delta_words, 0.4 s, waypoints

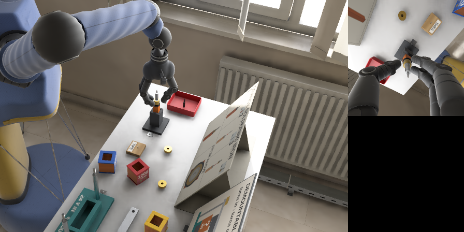R -8 1042 1191, 0 100 -1, -99 -1 -17, 24, tips 0 -24 176, 15 23 178, -15 22 178. Camera 1182, 3 69 73, 100 -5 0

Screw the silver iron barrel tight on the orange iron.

R away 2 ccw 45 open 1t500499500i500501501m500501500
